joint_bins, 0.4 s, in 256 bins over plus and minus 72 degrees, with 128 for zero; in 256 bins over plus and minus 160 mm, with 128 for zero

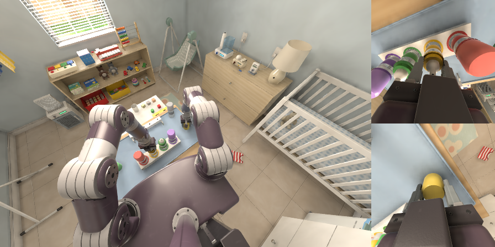R joints 17 68 30 62 1 20 4, 463 -313 40, 0 0 -100, -37 -93 -1, 52. L joints -28 43 33 93 0 9 -172, 373 17 139, 2 -1 -100, 35 94 0, 46. Torso joints 859. Base. Camera -3 -38 940, 46 -26 -85, -50 -87 0

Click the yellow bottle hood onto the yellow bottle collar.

128 128 128 128 128 127 128 136 128 125 128 130 127 130 129 171 129 128 128 128
